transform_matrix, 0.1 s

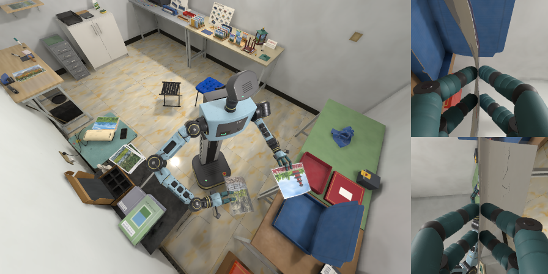R 468 -130 327, 11 97 -24, -2 -24 -97, 0, tips 18 -7 132, 19 9 133, -19 7 133, -19 -9 132. L 427 371 217, 100 0 -3, 3 0 100, 0, tips 19 6 133, 19 -9 132, -19 -9 132, -19 5 132. Base. Camera 532 -359 1224, -47 21 -86, 35 94 4
right matrix: 0.994 -0.022 0.106 0.468 -0.108 -0.238 0.965 -0.130 0.004 -0.971 -0.239 0.327; gripper: 0.000; thumb: 0.018 -0.007 0.132; index: 0.019 0.009 0.133; middle: -0.019 0.007 0.133; ring: -0.019 -0.009 0.132
left matrix: 0.000 0.025 1.000 0.427 1.000 0.000 0.000 0.371 0.000 1.000 -0.025 0.217; gripper: 0.000; thumb: 0.019 0.006 0.133; index: 0.019 -0.009 0.132; middle: -0.019 -0.009 0.132; ring: -0.019 0.005 0.132
base: 0.000 0.000 0.000

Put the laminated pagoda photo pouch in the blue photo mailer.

right matrix: 0.994 -0.022 0.106 0.468 -0.108 -0.238 0.965 -0.131 0.004 -0.971 -0.239 0.327; thumb: 0.018 0.022 0.114; index: 0.019 -0.031 0.103; middle: -0.019 -0.035 0.102; ring: -0.019 0.031 0.103
left matrix: -0.001 0.026 1.000 0.427 1.000 0.001 0.001 0.370 -0.001 1.000 -0.026 0.217; thumb: 0.019 -0.022 0.114; index: 0.019 0.028 0.105; middle: -0.019 0.029 0.105; ring: -0.019 -0.030 0.104
base: 0.009 0.001 0.014
